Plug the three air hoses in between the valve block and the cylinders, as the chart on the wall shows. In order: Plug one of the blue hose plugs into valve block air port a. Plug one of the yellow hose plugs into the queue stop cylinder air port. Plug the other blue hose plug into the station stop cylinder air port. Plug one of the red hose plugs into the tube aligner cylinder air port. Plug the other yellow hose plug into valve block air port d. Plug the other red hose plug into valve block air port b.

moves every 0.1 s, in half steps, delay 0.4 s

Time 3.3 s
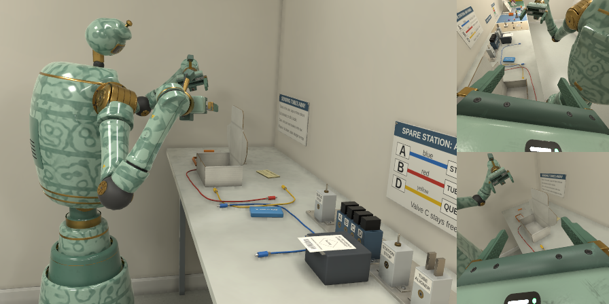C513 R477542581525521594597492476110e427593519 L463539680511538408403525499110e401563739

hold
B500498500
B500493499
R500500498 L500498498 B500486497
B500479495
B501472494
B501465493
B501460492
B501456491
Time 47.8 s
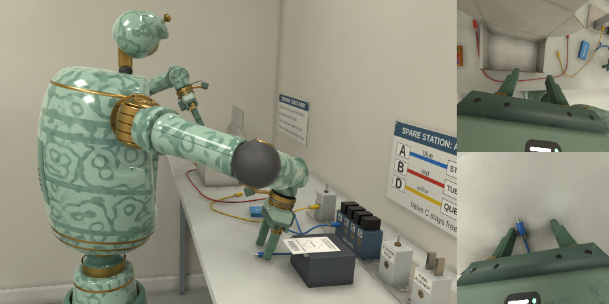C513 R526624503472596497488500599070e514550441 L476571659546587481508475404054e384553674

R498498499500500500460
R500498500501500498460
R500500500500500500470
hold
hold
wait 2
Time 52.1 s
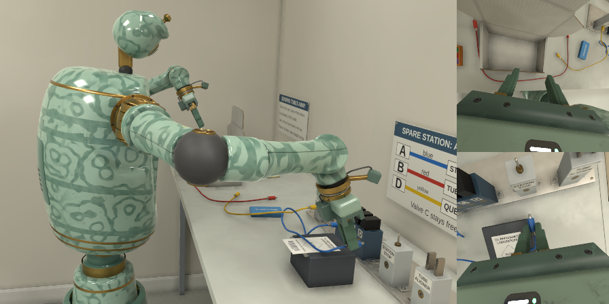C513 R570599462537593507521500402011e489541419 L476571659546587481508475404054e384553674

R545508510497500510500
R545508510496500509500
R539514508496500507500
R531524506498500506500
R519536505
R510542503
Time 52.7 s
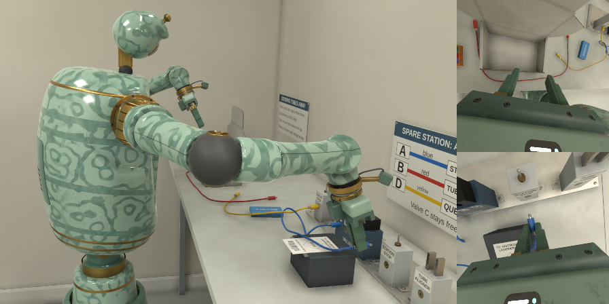C513 R576600463532595507521500402011e496543424 L476571659546587481508475404054e384553674

R506540500
R510534501
R516522502
R518510503
R517502505
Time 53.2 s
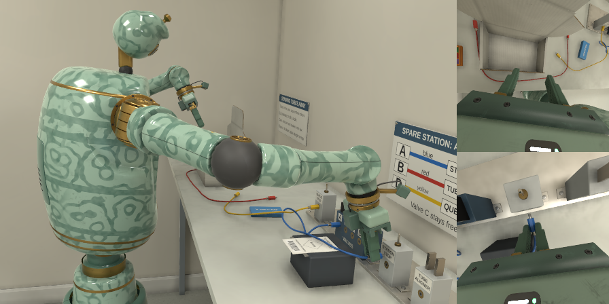C513 R583608465527596506521500402011e504547430 L476571659546587481508475404054e384553674

R517502505
R517502505
hold
hold
R522502504
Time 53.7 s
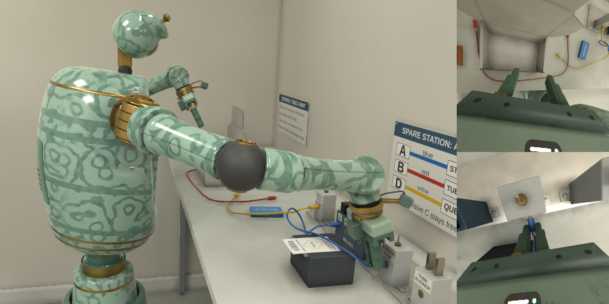C513 R586612465526596505521500402011e507548433 L475570659547586481508475404054e384553674

R527500507
R533500509
R537500510
R535500509
hold
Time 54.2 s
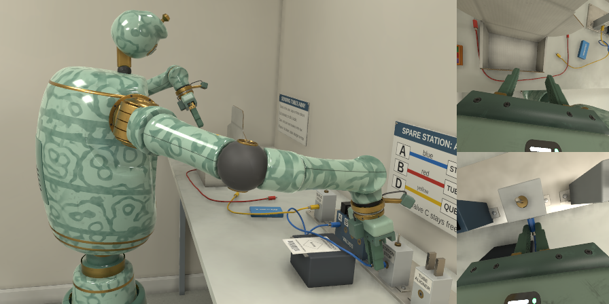C513 R586612466525597505520500402011e508549434 L475570659547586481508475404054e384553674

hold
hold
R512500501
R499500498
R497500497
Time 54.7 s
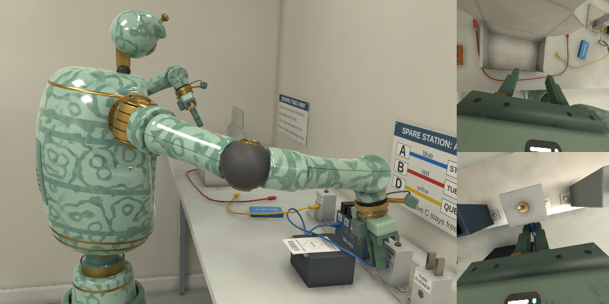C513 R587612466523597505520500402011e510549436 L475570659547586481508475404054e384553674

hold
hold
hold
hold
hold
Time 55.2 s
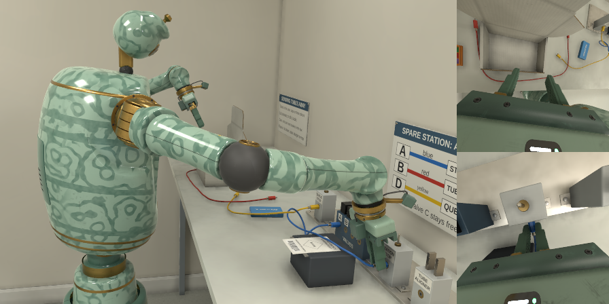C513 R588612466527596505521500402011e508549434 L476571659546587481508475404054e384553674

R496500499500500500521 L498498499500500500479
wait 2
L500500500
R496484499
R490458499
R474432505501500498500
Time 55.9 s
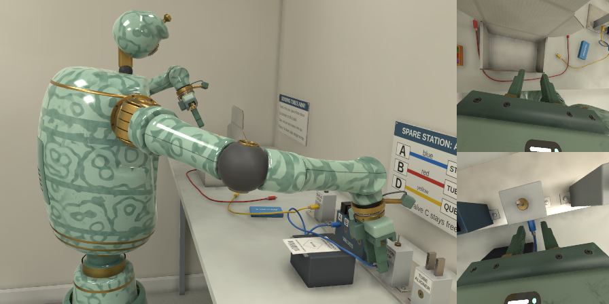C513 R587612466527596505521500402032e507549433 L476570659546587481508475404033e384552674

R454416517501498496500
R445426543501496496500
R448454579501496498500
R456480604501496498500
R460492613501496498500e533500531
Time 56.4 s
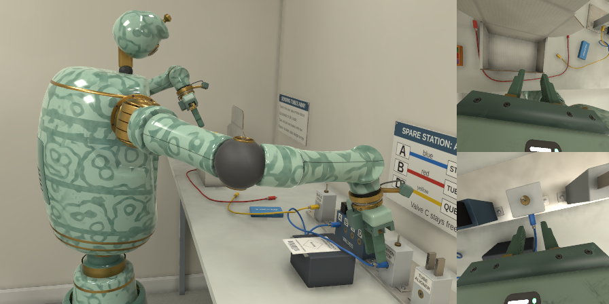C513 R585606466527596506521500402032e505546431 L476571659546587481508475404033e384552674

R460494613502496499500e541498542 L499508512504496499493
R460492613502496499500 L497520534510486501500
R459492615501496498500 L499532551514478502490
R460492613501496498500 L499538560516476500500
R460496613501496498500 L498540564516476500492
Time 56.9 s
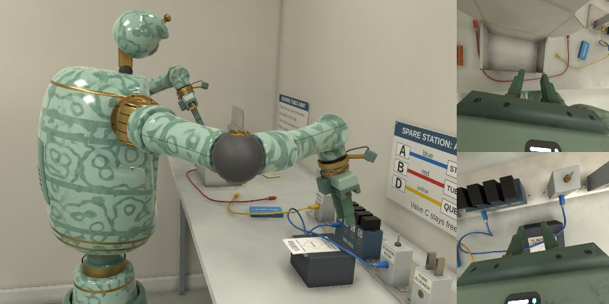C513 R572593488531595507524499403032e505543431 L476571659546587481508475404033e384552674

R462498614502496499500 L497540565518474501500
R462502614502496499500 L498540564518474501490
R464506613501496498500 L497540559516478500500
R466508613501494496500 L499540549513482499500
R466510613 L503540536508488500500
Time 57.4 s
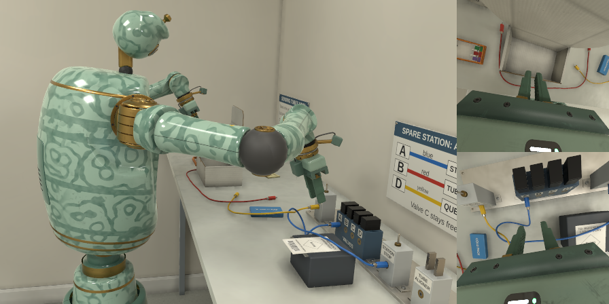C513 R561591519532594508527499404032e518544447 L475579673548588501526487404010e382557672

R466512613502496499500 L505538522506494500500
R468516614502494499500e509502608 L506538516
R468518614501494496500e501490606 L505538512
R469516612501496496500e493490612 L506534510
R469518610502496499500e485492606 L504526507
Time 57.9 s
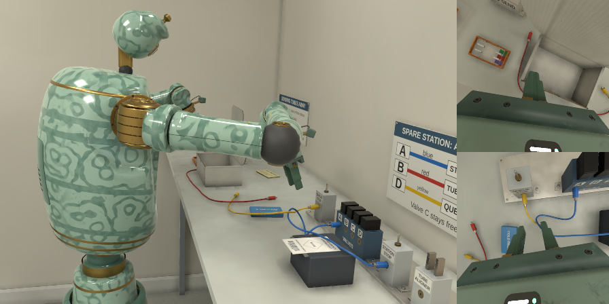C513 R552593551534594510531499405032e528546473 L476591687545587520543498410000e381561671

R474522607502496499500e477498604
R478530591502496499500
R484544570502496499500e474518566
R493554550502496499500e477520550
R499560535
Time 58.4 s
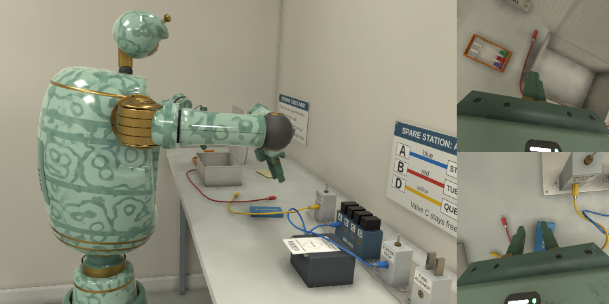C513 R543599582535593512535499406032e527544504 L477601691545587522544500410000e382566670

R502560525
R504548518
R501530511501498498500
hold
hold
